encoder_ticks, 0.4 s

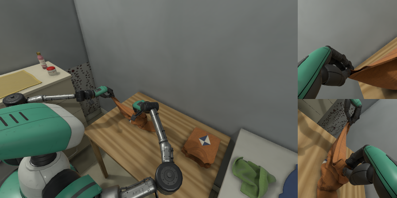R joints 111 39 -82 91 107 -52 -31, 606 -10 162, 23 15 -96, 20 96 20, 0, tips 18 50 121, 21 61 126, 4 54 124, -13 51 122, -28 53 109. L joints 138 82 -122 123 31 -30 67, 618 261 164, 59 -14 -80, -78 16 -60, 0, tips 14 -51 120, 24 -56 126, 4 -54 125, -12 -49 122, -28 -51 109. Torso joints 128. Base. Camera 114 -447 812, 63 46 -63, 60 -80 3
3308,2491,1112,3085,3261,1452,1691,0,18,50,121,21,61,126,4,54,124,-13,51,122,-28,53,109,3620,2984,661,3450,2401,1712,2814,0,14,-51,120,24,-56,126,4,-54,125,-12,-49,122,-28,-51,109,128,0,0,2048

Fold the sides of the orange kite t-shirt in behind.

3329,2504,1137,3021,3364,1403,1723,0,20,73,107,20,37,116,5,47,120,-13,52,122,-28,54,109,3650,2946,700,3451,2457,1651,2807,0,20,-72,107,19,-35,116,5,-46,121,-12,-49,122,-28,-51,109,127,0,0,2048
